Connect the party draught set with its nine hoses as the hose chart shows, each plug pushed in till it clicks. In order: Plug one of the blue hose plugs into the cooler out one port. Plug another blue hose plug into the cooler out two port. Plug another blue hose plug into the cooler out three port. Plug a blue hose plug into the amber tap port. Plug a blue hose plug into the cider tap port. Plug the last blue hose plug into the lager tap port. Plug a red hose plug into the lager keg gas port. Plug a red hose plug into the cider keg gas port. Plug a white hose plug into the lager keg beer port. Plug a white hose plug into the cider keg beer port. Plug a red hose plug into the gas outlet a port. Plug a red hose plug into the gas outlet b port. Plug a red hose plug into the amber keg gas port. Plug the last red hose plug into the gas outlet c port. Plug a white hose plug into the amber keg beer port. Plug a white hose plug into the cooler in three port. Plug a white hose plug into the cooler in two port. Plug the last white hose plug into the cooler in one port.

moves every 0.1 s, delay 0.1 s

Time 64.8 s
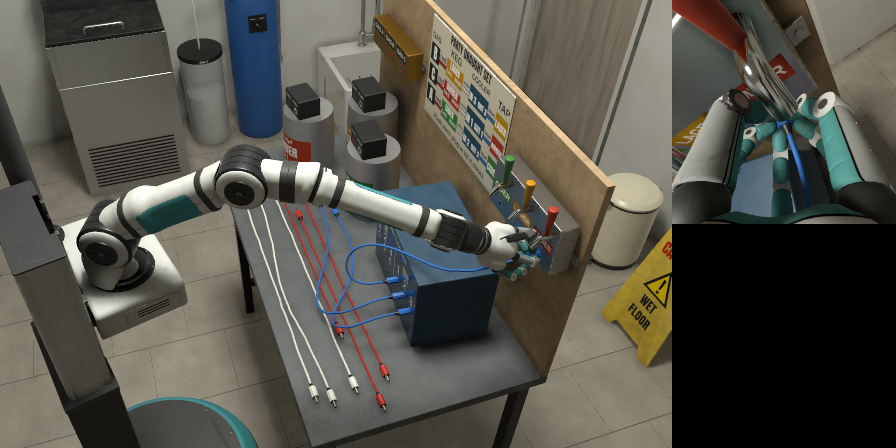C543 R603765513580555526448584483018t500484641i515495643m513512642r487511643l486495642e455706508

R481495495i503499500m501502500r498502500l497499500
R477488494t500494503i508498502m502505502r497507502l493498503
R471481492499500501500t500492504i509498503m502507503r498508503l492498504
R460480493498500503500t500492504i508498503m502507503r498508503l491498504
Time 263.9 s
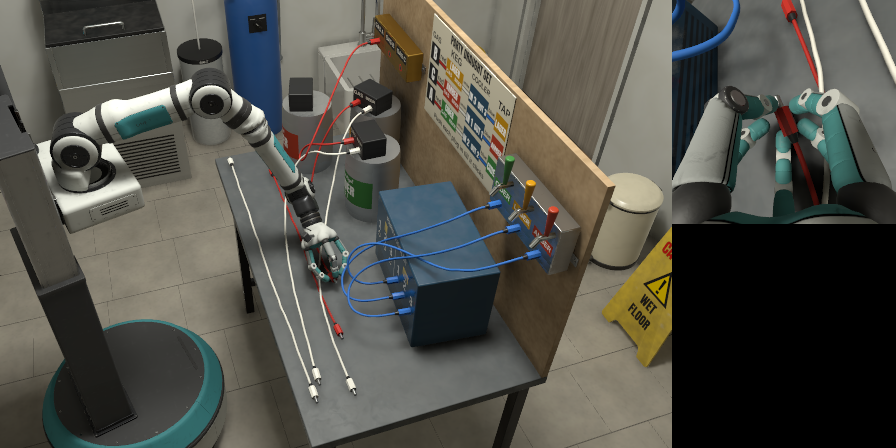C543 R499853582537561430472579554031t500476646i522493646m514519646r486519646l477492646e424727616

hold
hold
hold
Rt500506498i492503496m495492496r506493496l508503497
Rt500515493i480506489m487483489r513483489l520507490
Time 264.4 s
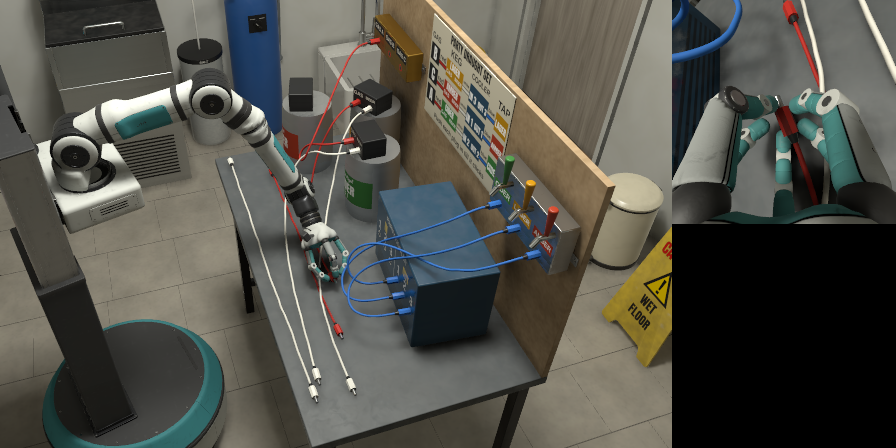C543 R499853582537561430472579554031t500476646i522493646m514519646r486519646l477492646e424727616

R499498500t500522487i471509480m481475480r519475479l529510481
Rt500517490i478507485m484481484r516481483l521507485
Rt500512494i483506489m487485489r514485488l516505490
R499498499t500510495i485505491m489488490r512487490l513504492
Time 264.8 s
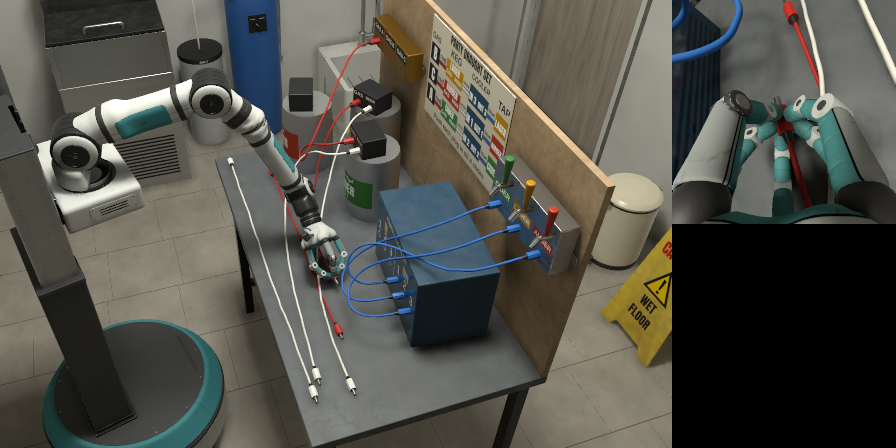C543 R499853582537561430472579554015t500484642i513496642m510511642r489511642l487496641e424727616

R499496499t500516490i477508484m484481483r517481483l521507485
R499493500
R499486500t500521485i472509476m480476476r521476475l527509478
R497475499500499501500t500522484i471510474m480475474r521475474l528509476
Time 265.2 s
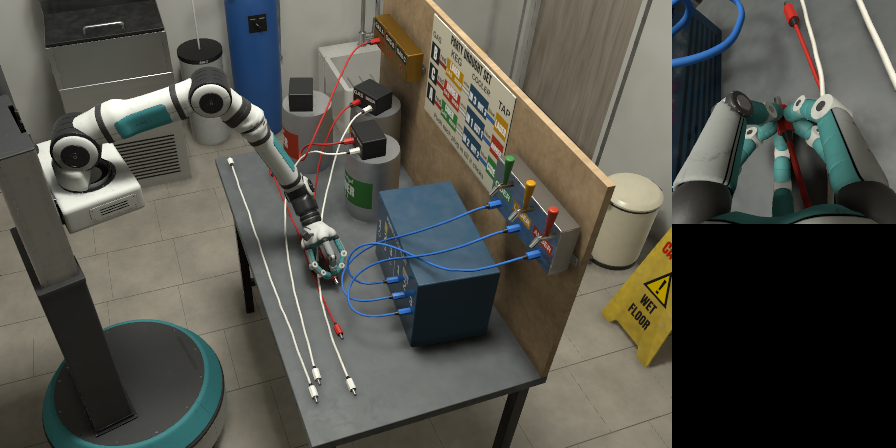C543 R498851582537561430472579554015t500485643i513496642m510511643r489511643l487495642e423726616

R487466498500498503500i470510474
R473461496500496505500m479475474r521475474
R460463493499495508500
R451467492499495510500
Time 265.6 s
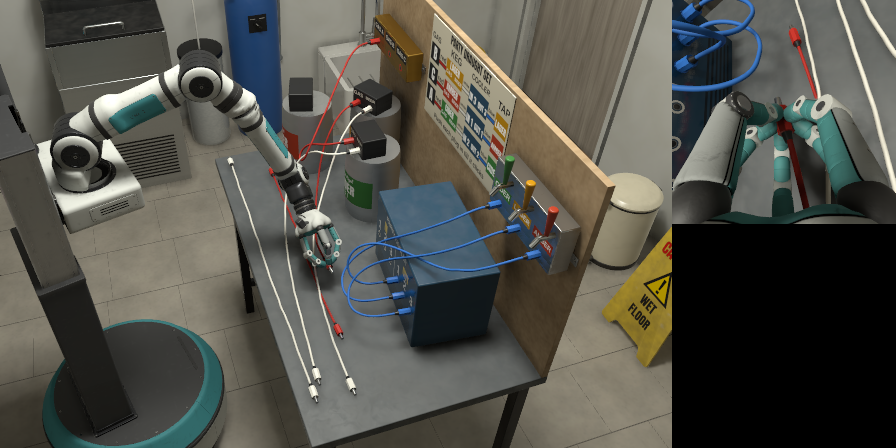C543 R493838581537563431467578553014t500485643i512496642m510510642r489511642l487496641e418712614

R449468499499494510500
R453465511500491509500
R465462525500488507500
R480462538500485504500
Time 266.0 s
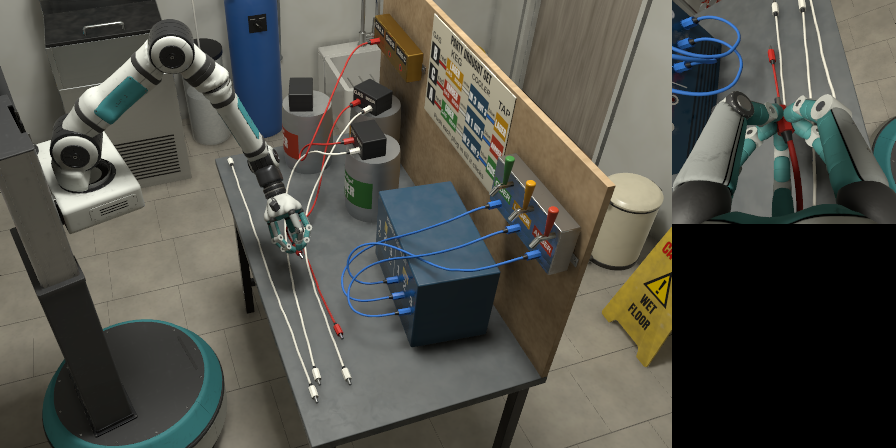C543 R472823582536567435451573548014t500485643i512496642m510510642r489510642l487495641e403691613

R493464547501483501500
R502466551502482500500
R508468552502482499500
R511470552501483499500
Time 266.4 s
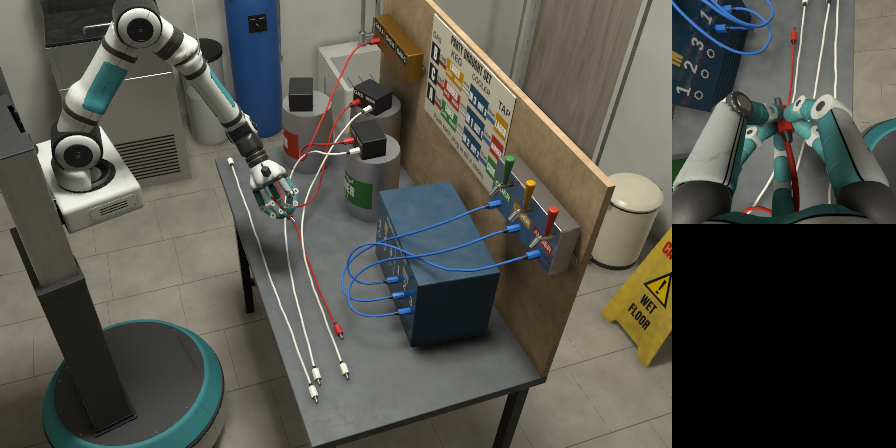C543 R468808601549569446439571534014t500485643i512496642m510510642r489510642l487495641e386679617

R512471552501483498500i470509474r522476474l528510476
R512470552502483497500
R512469551502483497500
R512470550501483497500
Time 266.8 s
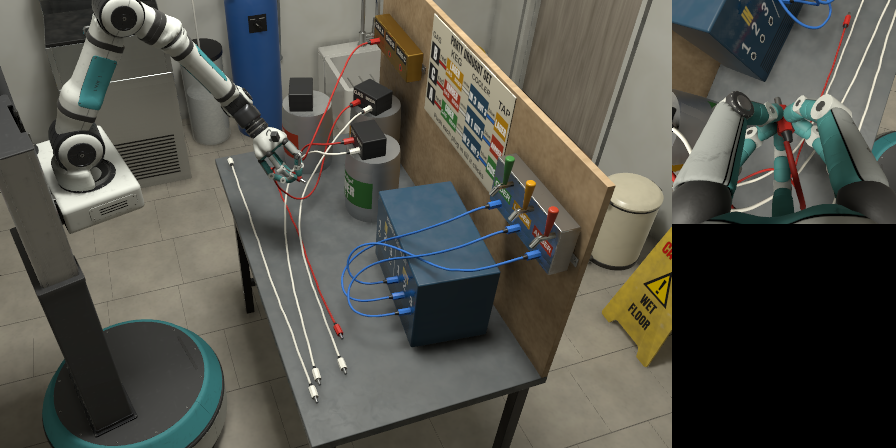C543 R474795625563567462434573519014t500485643i512496642m510510642r489510642l487496641e377674619

R512471551501484497500
R512470551501484497500
R512470551501485497500
R512470550501485496500
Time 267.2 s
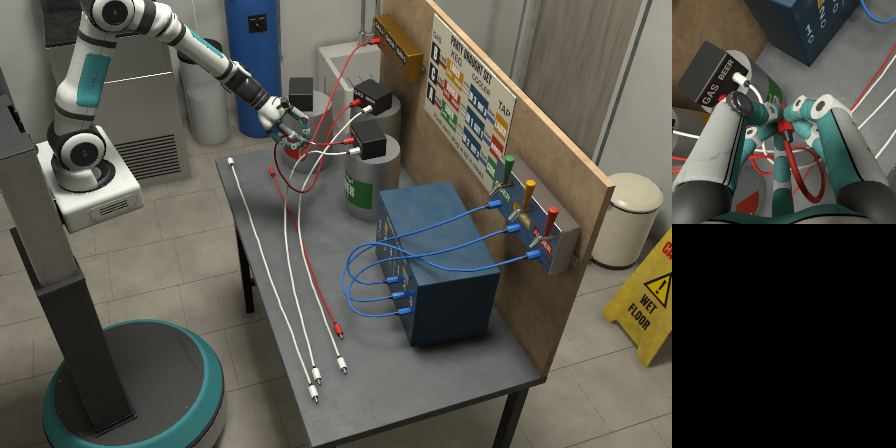C543 R480782649573565479434575503014t500485643i512496642m510510642r489510642l487496641e371672621

R512470551501485495500
R512470550501486495500
R514471550500486495500
R516472551500487495500
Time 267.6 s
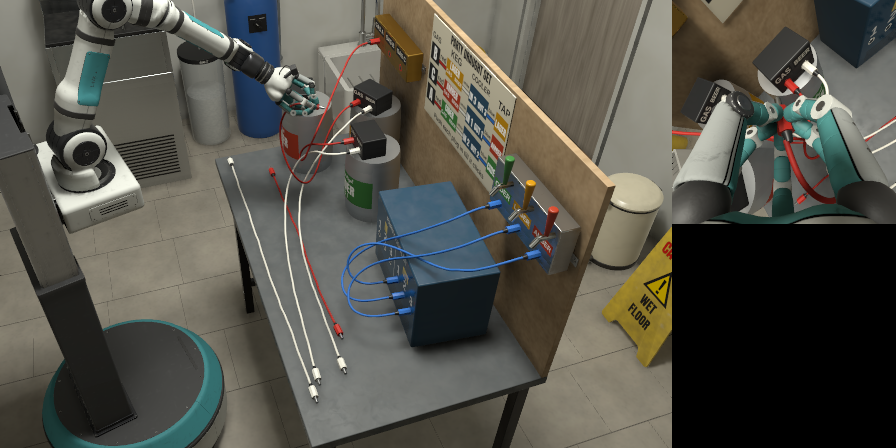C543 R485769672580560496440579490014t500485643i512496642m510510642r489511642l487496641e370672623

R518475551500488495500
R521478550500489494500
R528484549500490494500
R536492545500491495500i470510473m479476475r522476474
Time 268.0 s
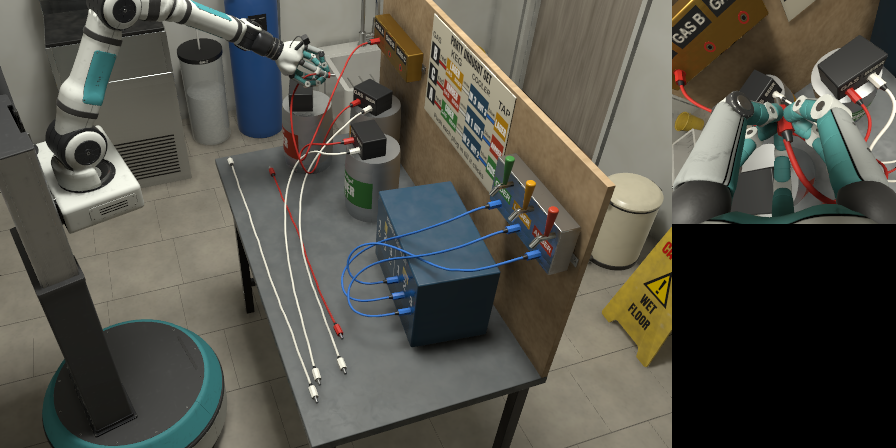C543 R494758695584554510449583478014t500485643i512496642m510510642r489511642l487496641e374676630

R542501538500493495500
R546508530500495495500
R546511523500497495500
R542508517501498494500
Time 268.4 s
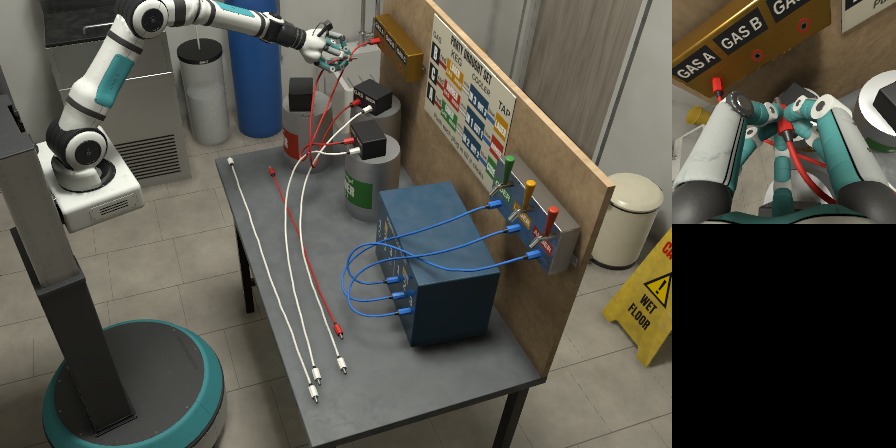C543 R512758714586548518458586472014t500485643i512496642m510510642r489511642l487496641e387688640

R535504512501498494500
R528501507501499495500
R519500503
R508499500
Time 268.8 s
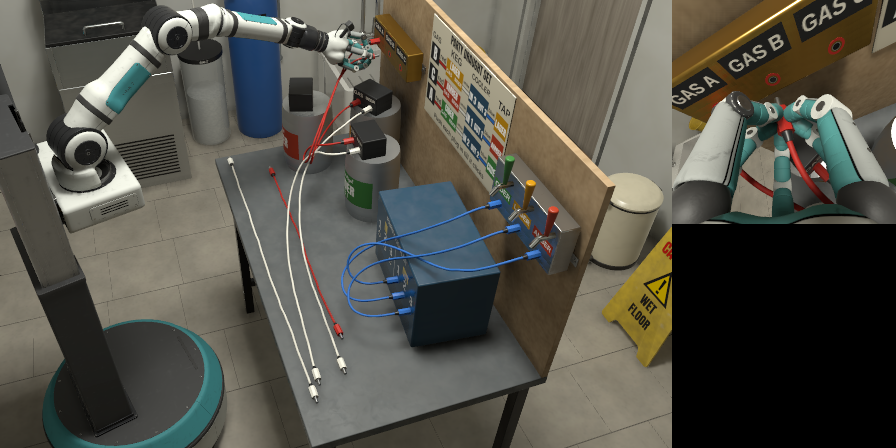C543 R528761721589542521465589472014t500485643i512496642m510510642r489511642l487496641e397702646

R501498498501499499500
hold
hold
hold
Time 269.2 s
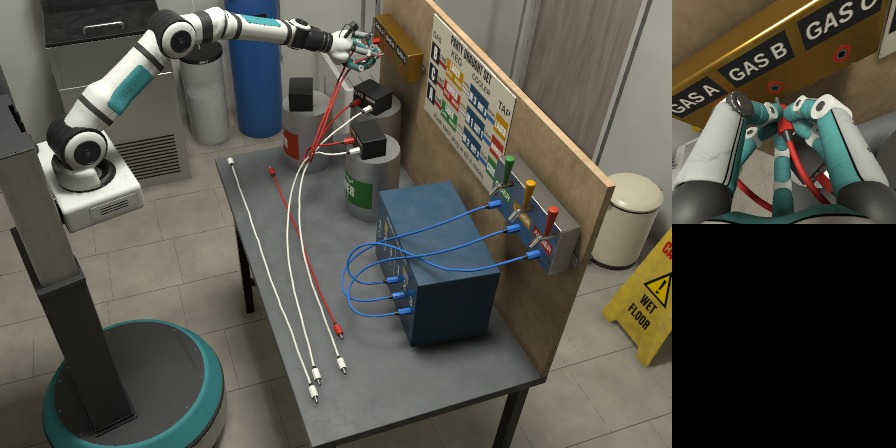C543 R530760721589540522466590472014t500485643i512496642m510510642r489511642l487496641e398704647

hold
hold
R500499497
hold
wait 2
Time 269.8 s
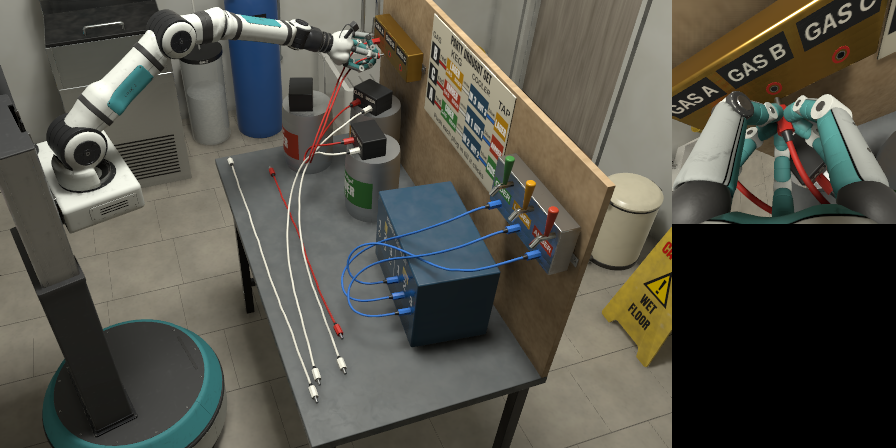C543 R530761721589540522466590472014t500485643i512496642m510510642r489511642l487496641e398704646

R502499499498500501500
R505498499495500503500
R506497500494500503500
R505498501495499503500
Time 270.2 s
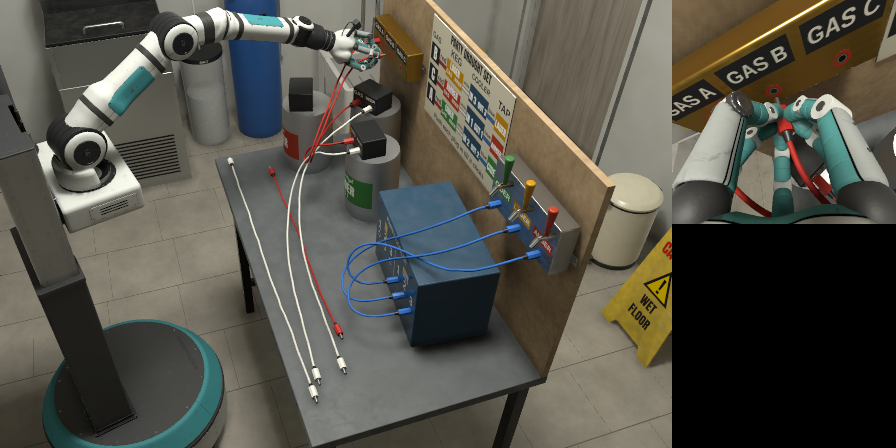C543 R532760721588544520464587468014t500485643i512496642m510510642r489511642l487496641e399705647

R504498501
R505499499
R506498500500500500500
R507498501
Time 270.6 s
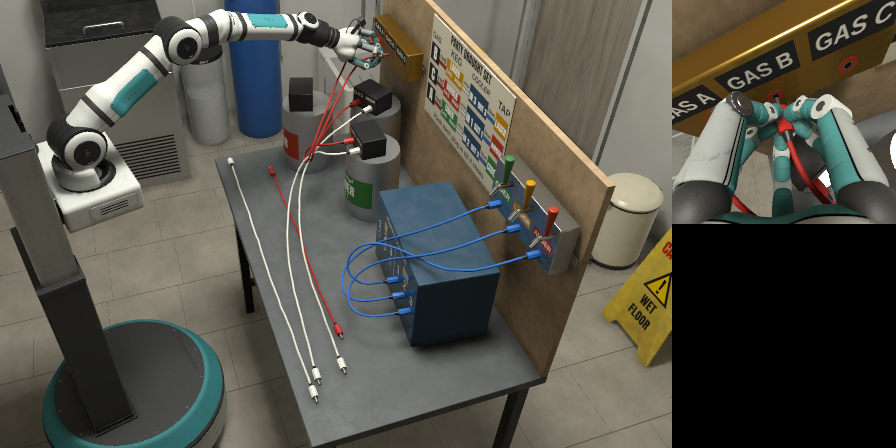C543 R534760722587546519462586464014t500485643i512496642m510510642r489511642l487496641e401709648

R509499501
R511500501
R513500502t500520486i469509472m478476474r523476474l528508476
R513500502
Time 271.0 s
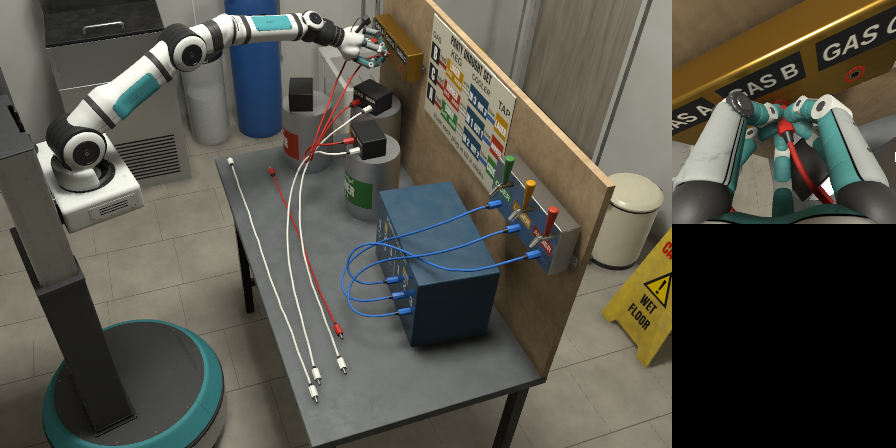C543 R537760723587546519462585464014t500486642i513496642m510511642r489511643l487496641e403715649

R512501502t500520485i471509475m480475474r521474474l528508477
R507501500
R504501499
R500500498
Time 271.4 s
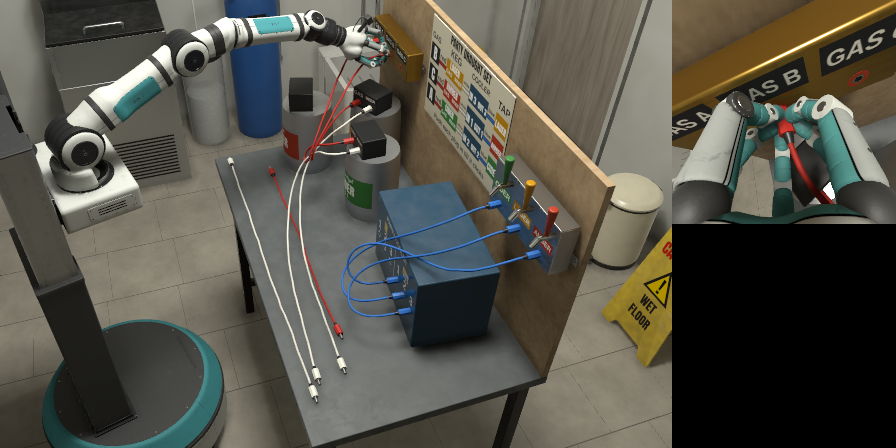C543 R539760724587546519462585464013t500487642i513497642m510511642r489511643l487497641e405719650

R498500497
R496500497
hold
hold
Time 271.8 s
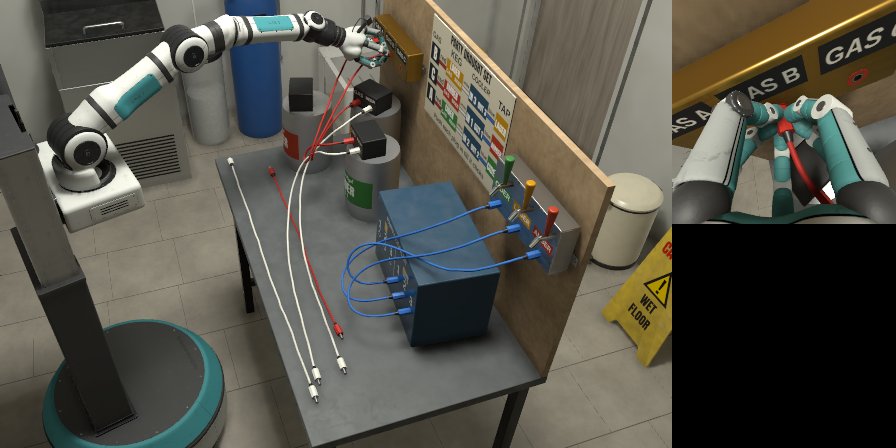C543 R538760724587546519463586464013t500486642i513496642m510511642r489511643l487496641e404715650

R498499497t500516489i477508482m483480482r517480482l522507483
R499499497t500506497i491503495m494493495r506493495l508503495
R497499497t500499500i500500501m500499500r500499500l500500501
R495499496i501500500m500501500r500501500l499500500
R492500495t500500499r500500499
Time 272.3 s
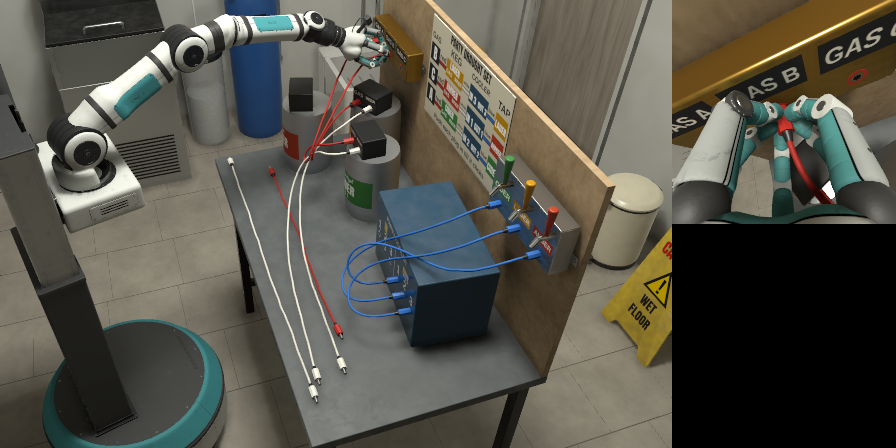C543 R538760723587546519463586464016t500484643i514496643m511511643r488511644l486495642e404715649

R488499494t500500499i500501499m500501499r500501499
R484497494t500499499i502500499m501502499r499502499l499500499
R481495493t500500499i501500499r500502500l500500499
R477488493t500494501i507498501m503505501r497506501l494498501
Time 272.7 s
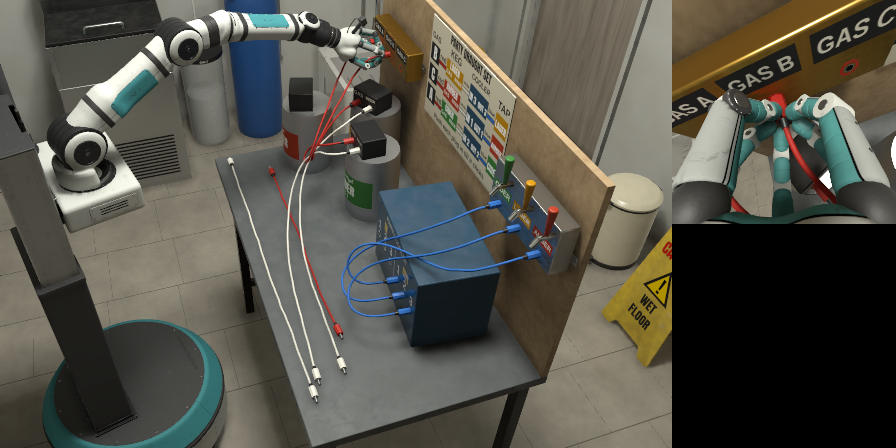C543 R534760722587546519462586464018t500483642i515496643m511512643r487512643l485495642e401709648

R472480493501501501500t500488503i512496503m506510503r495510503l488496504
R462474490507504504500t500484503i516494503m508513503r492513503l484495504
R453472486514507507500t500483503i516494503m509514503r492514503l483494504
R447470483521511510500t500485502i515495502m508513502r492513502l484495502
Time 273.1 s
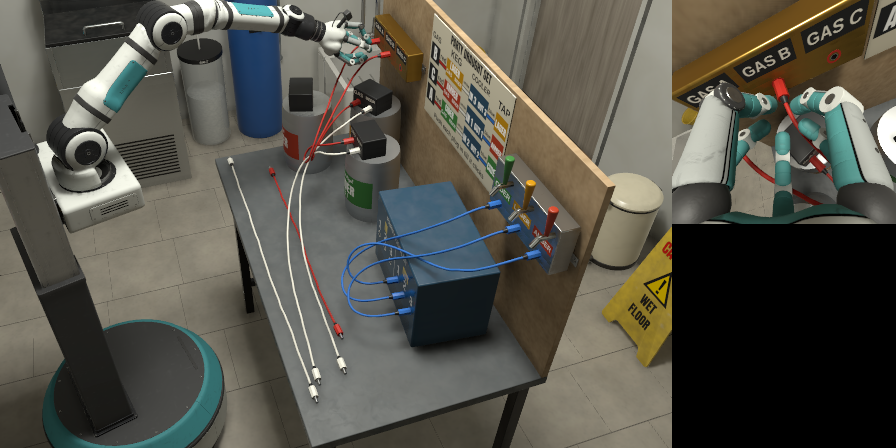C543 R521753719586547519460586469038t500472645i525492645m517521645r483521645l475492644e392695644

R444471482525514512500t500486501i514495501m508512501r492512501l485495501
R443474481527516513500t500487500i513496500m508512500r492511500l487495500
R442479480528517514500t500488500i513496500m508511500r493511500l487496500
R440489479528519516500t500490500i511496500m507510500r493510500l489496500
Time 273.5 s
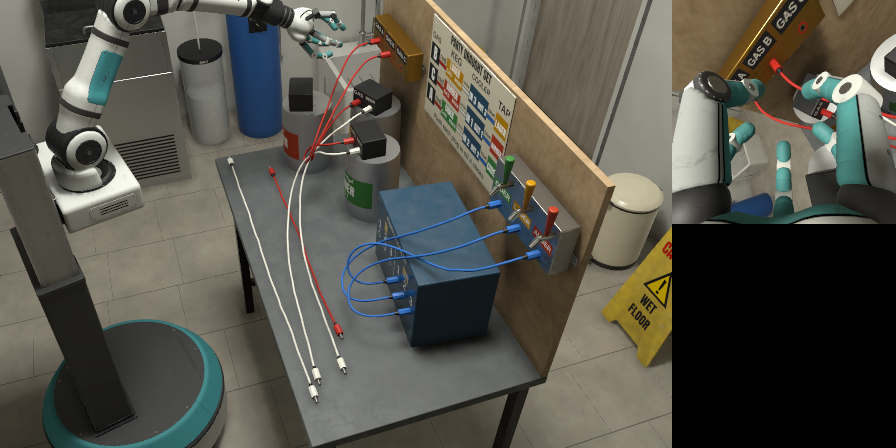C543 R497741712582553521445583509073t500454646i542486646m526535647r474535647l457486647e374677632

R439500479528520517500l493498500
R442513481526522518500
R446525482525523520500
R451534484523525521500i501500500
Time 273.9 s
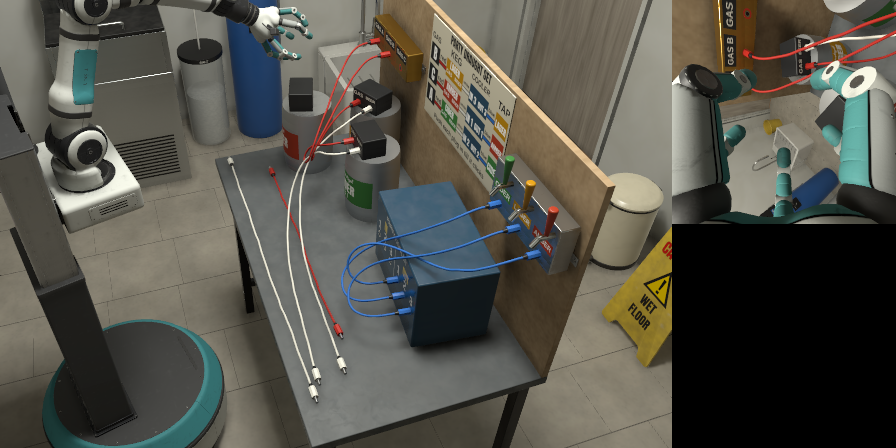C543 R470741704575562521439555557095t500445646i552483646m533545647r467545647l448483646e358668620

R456539485521526521500
R460543486519528520500
R462544487517529520500
R464544488516530519500
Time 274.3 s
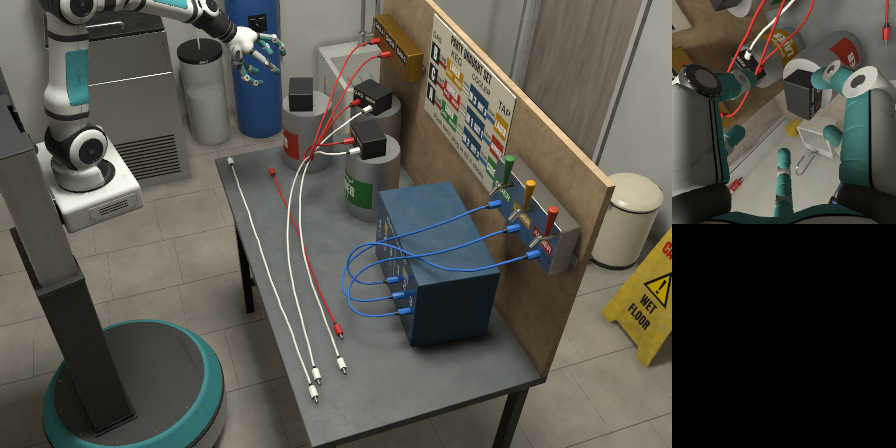C543 R450758698563576517458514590096t500444646i553483646m533545647r467545647l447483646e353666616

R464544488514531519500
R464544488512532518500
R465543488510533517500
R465544488508534516500
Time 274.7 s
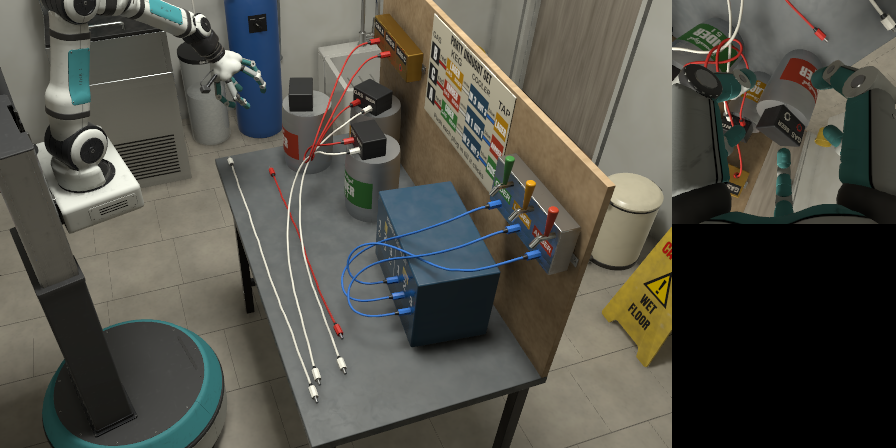C543 R434778693546588510504487599096t500444646i553483646m533545647r467545647l447483646e354667619

R464544488506535515500
R464544488504536514500
R465545489501536513500
R468547489499536512500
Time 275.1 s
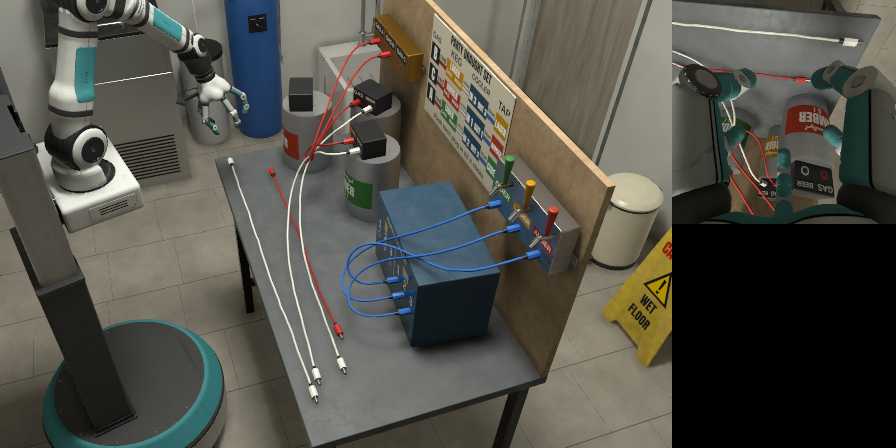C543 R418798688528596498558485580096t500444646i553483646m533545647r467545647l447483646e358669626

R473548491498537510500
R488548496497538508500
R505545502498538506500
R524534507501537503500
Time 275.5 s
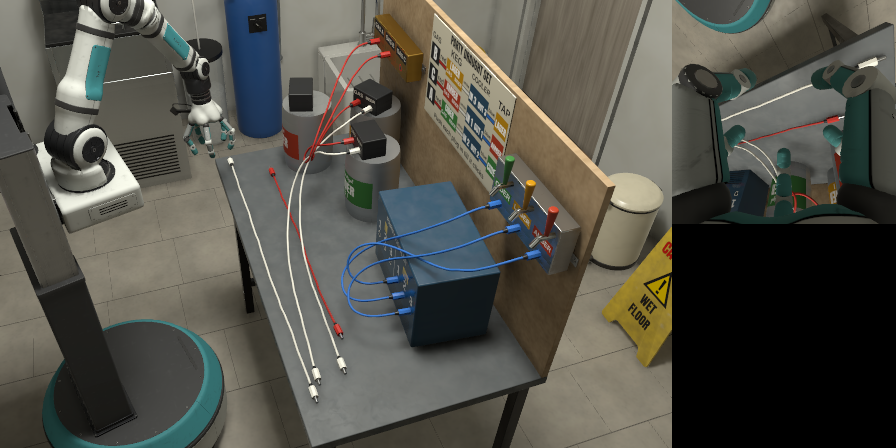C543 R406819685509598485593498536096t500444646i553483646m533545647r467545647l447483646e366678641

R537520510503537500500
R545510512505538498500
R548506513506538497500
R549509514506537498500
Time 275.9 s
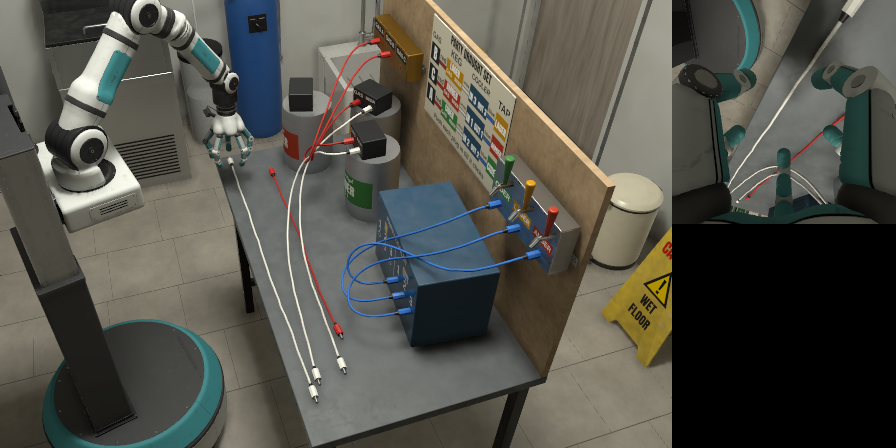C543 R421830690498599486598499479096t500444646i553483646m533545647r467545647l447483646e380690648

R547514514506535499500
R538521511504529499500
R527526507502524500500
R513527504501518502500
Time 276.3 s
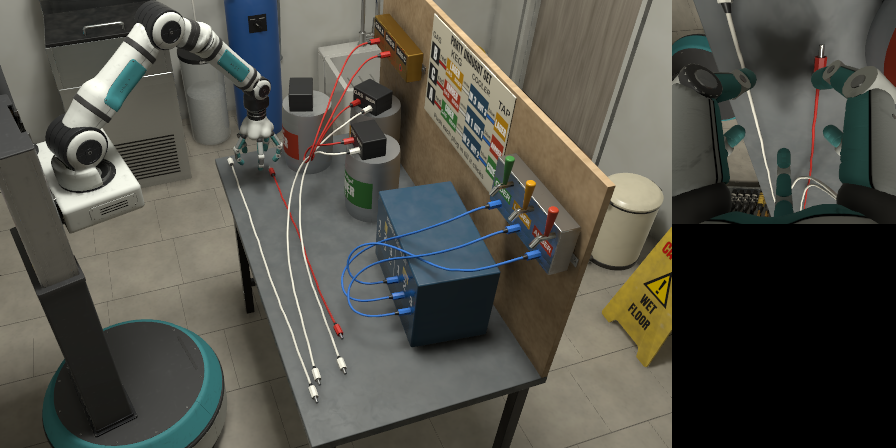C543 R440837696494600495574501433096t500444646i553483646m533545647r467545647l447483646e393701650

R504523500500512502500
R500513499500506501500
hold
hold
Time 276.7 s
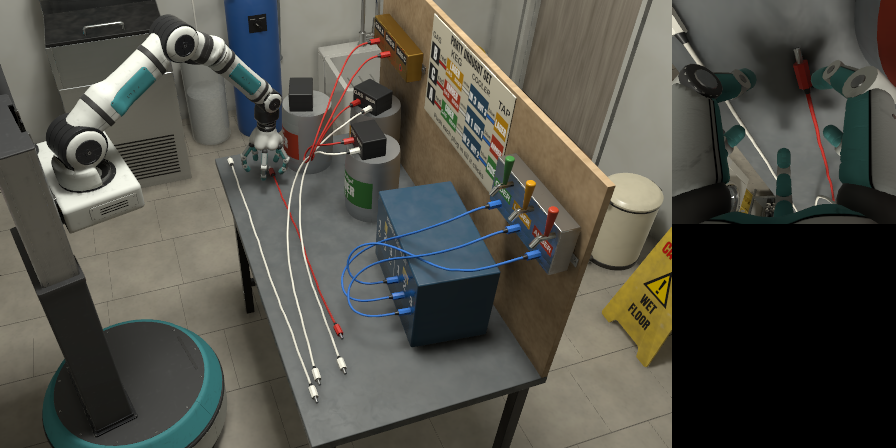C543 R444847697490599497558503419096t500444646i553483646m533545647r467545647l447483646e398710652

hold
R499508498501500499500
R499517498501501498500
R500519498
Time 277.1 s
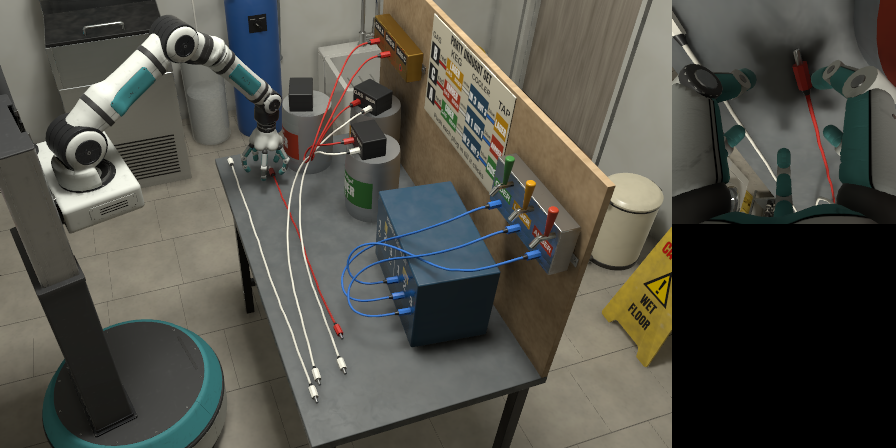C543 R444848697491600497558503419096t500444646i553483646m533545647r467545647l447483646e398711653

R500515499
R500511499
R499508498t500502500i498501500m499499500r501499500l502500500
R498504498t500505500i495502500m497496500r503496500l505502500
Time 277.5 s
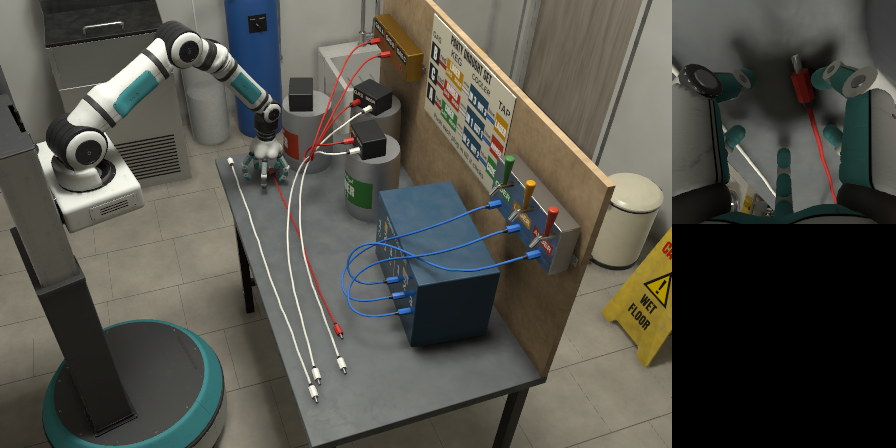C543 R444856697492600498558503418096t500444646i553483646m533545647r467545647l447483646e400715654

R496501498t500509500i492503500m495493500r505493500l508503500
R494499497t500511500i490503500m493491500r507491500l510503500
R492499496t500511500i489504500m493490500r507490500l511503500
R491499496t500511500i489504500m493490500r507490500l511503500
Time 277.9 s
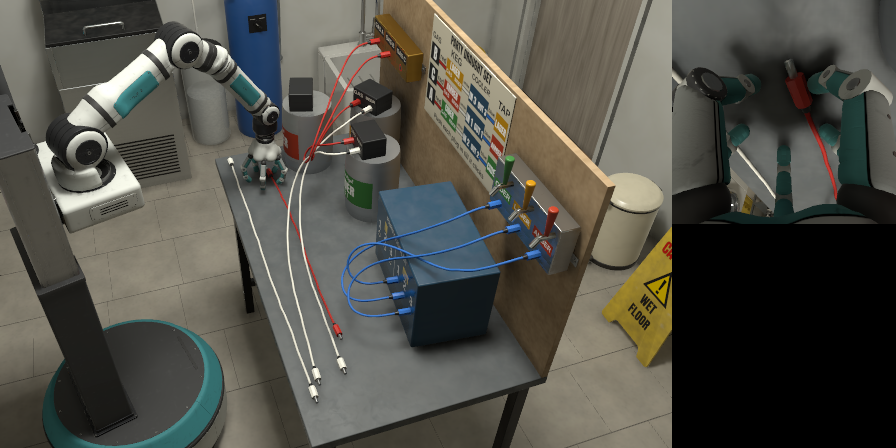C543 R443857697492600498558503418081t500452647i546485647m529539647r471540647l454485647e400715654

R491499496t500511500i489504500m493490500r507490500l511504500
R493499497t500511500i489503500m493490500r507490500l511504500
R495498498t500504499i495501499m496496499r504495498l505502499
R497493498t500514495i481506492m488484492r513483491l519506492
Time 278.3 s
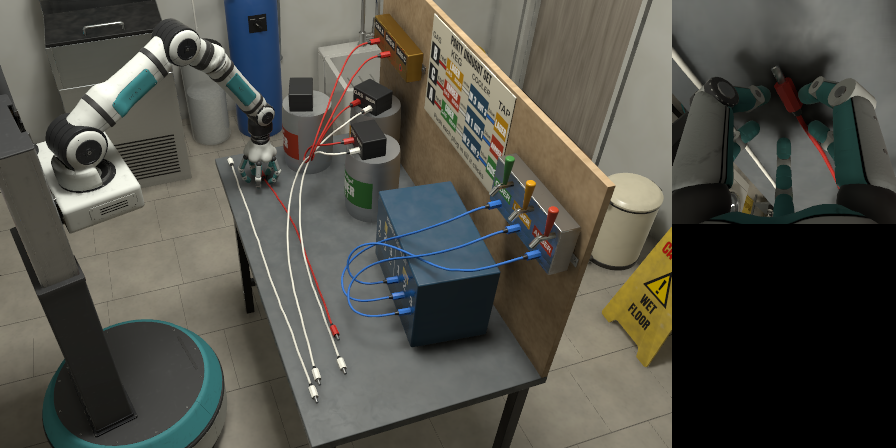C543 R439857696492600498558503418054t500466647i534489647m521528647r479528647l466489647e398713654

R499487498t500502500i498501500m499499500r502498500l501500500
R500483499t500499500i500500501m500499500r500500501l500500501
R500482499t500508497i489504496m493490496r506491496l511504496
R501485504502505499500t500499502i502499502m501502502r498502502l498499502
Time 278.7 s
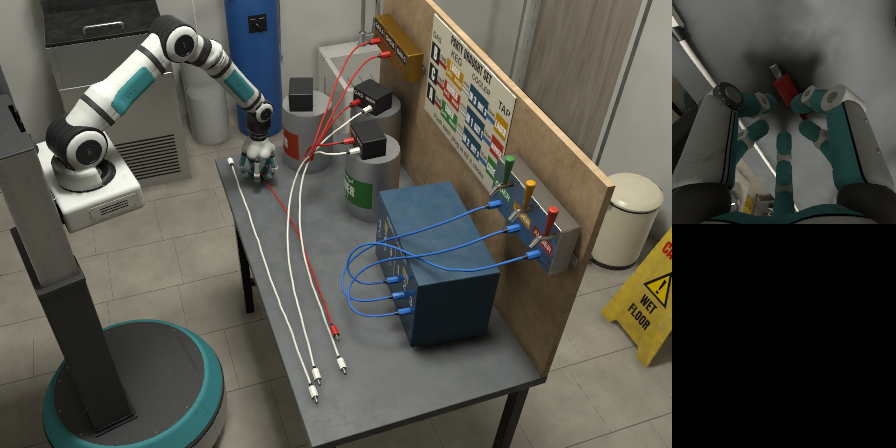C543 R438853695492600498558503418038t500472645i526492645m516522645r485521645l474491645e397710653

R502491508503511498500t500502500i496501499m498497499r502497499l504501499
R502495510503514498500t500494503i508497504m505507504r495507504l492497504
R502496510503514498500t500497501
R503495510504514498500m503504502l496499502
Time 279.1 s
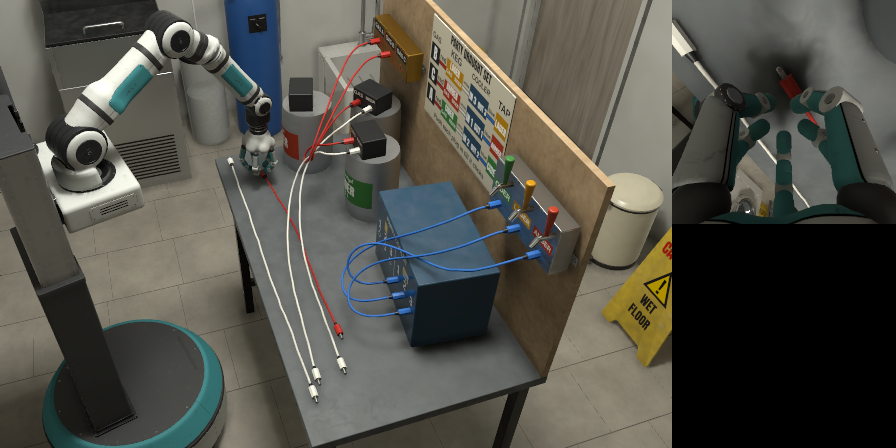C543 R439848699495600502546504411034t500473646i523492645m514519645r486519645l477492645e395707653

R502495510504513498500
R501496505502508499500
hold
hold
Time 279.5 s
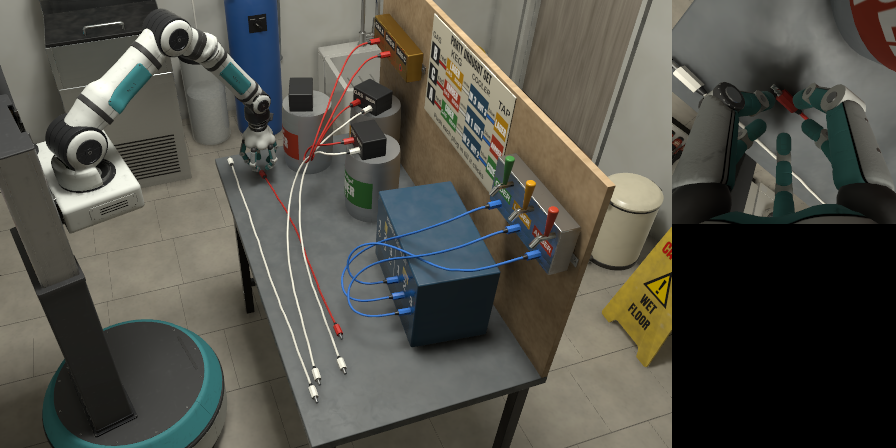C543 R440847703498600507530507405041t500471646i528491647m517523647r483523647l473491647e394706653

hold
R500505499500495500500
R501511499500491500500
R502514499500491500500
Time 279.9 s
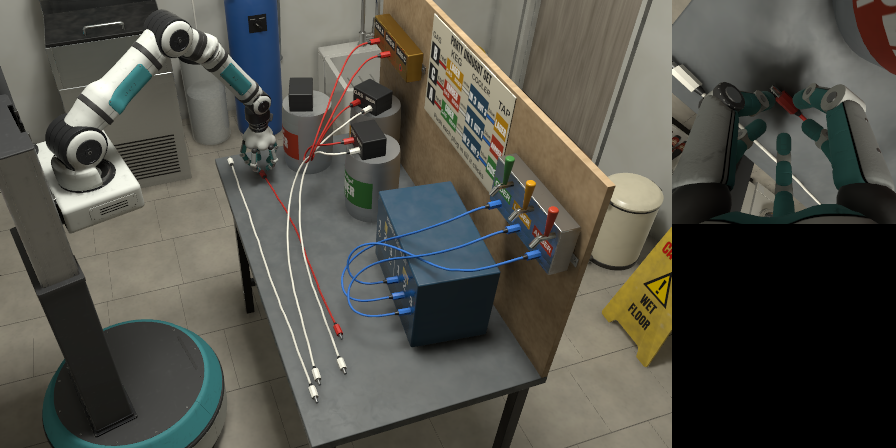C543 R440849703497600507534507406041t500471647i528491647m517523647r483523647l473491647e395707653

R502513499500491500500
R501513499
R500513499t500502500i498501500m499498500r501499500l502501500
R499511500t500505500i495502500m497496500r503496500l505502500
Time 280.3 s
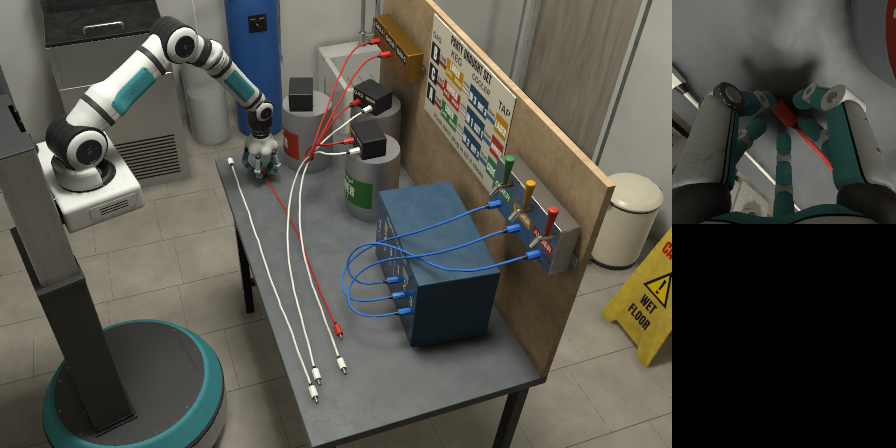C543 R441855703497600506544507410041t500471647i528491647m517523647r483523647l473491647e397712655

R499507501m497496500
R499503500502499500500t500501500i498501499m499498499r501498499l502501499
R499501498504499501500t500500499i498500499m499499499r501499499l502500499
R500499497509500504500t500501500i498501499m499498499r501498499l502500499
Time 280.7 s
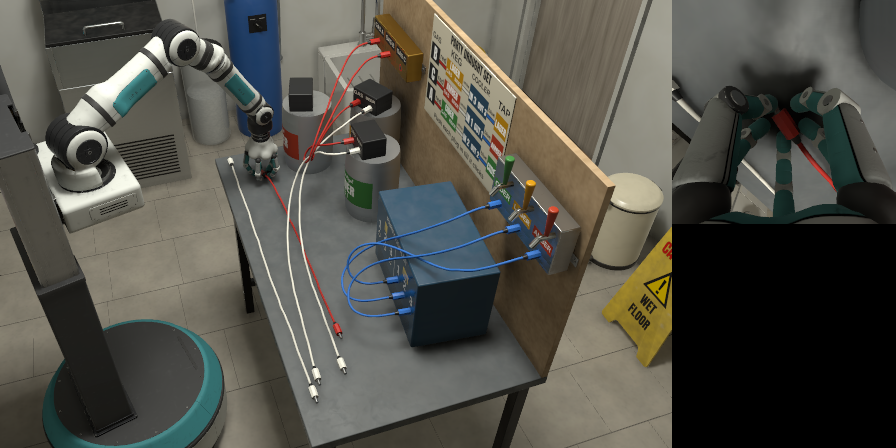C543 R441858704496600508544509411034t500475646i524493646m515520646r485520646l477493646e398715656

R501497496513500507500
R501496495516500508500m499499500
R502496495517500508500
R502496495516500508500
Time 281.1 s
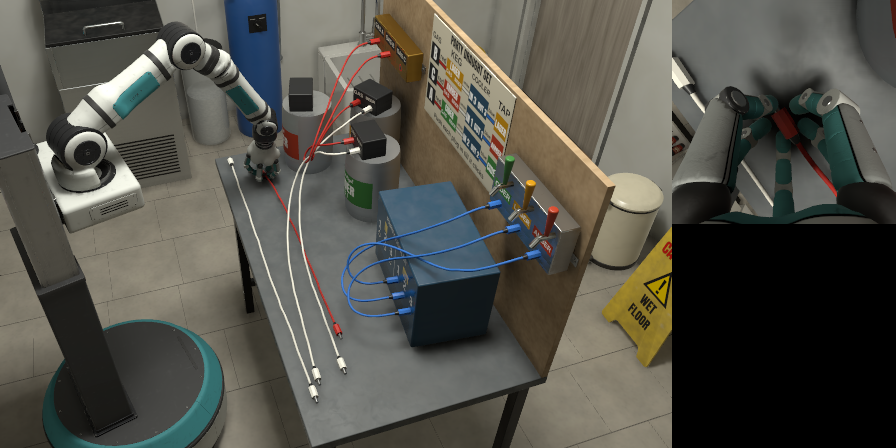C543 R441857703487595527542530415031t500476646i522493646m514519646r486519646l479493646e402714650

R502496496516500508500
R501496496517500509500
R502496495517500509500
R502496495517500508500r501500500
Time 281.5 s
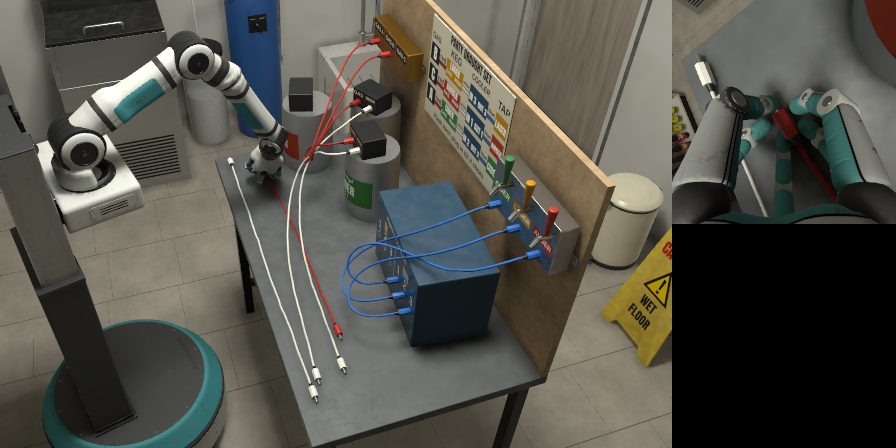C543 R441855702475583549537555425031t500476646i522493646m514519646r486518646l479493646e409717643

R501496495517500508500i501499501r501501501l499500501
R501496495517500508500m499500501
R502496496515500507500
R501497497509500505500
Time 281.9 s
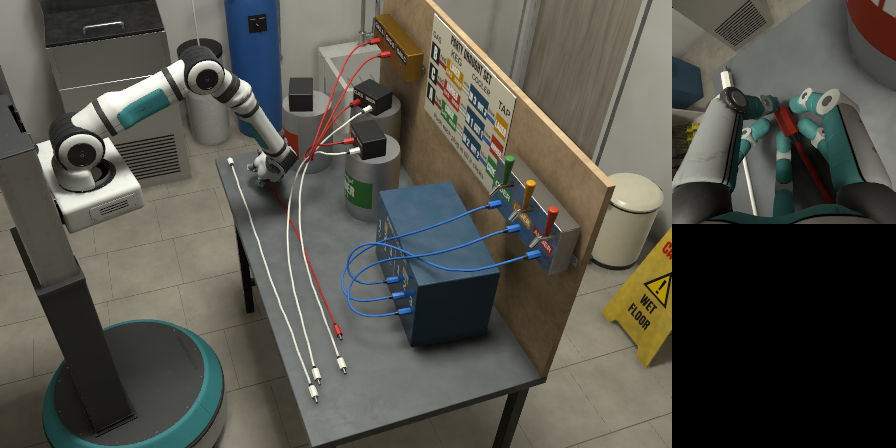C543 R442853701467565568529576441032t500476646i523493647m514519647r486520647l478493647e415723637

R500498498504500502500
R499499499
Rm499500499r501499499
hold
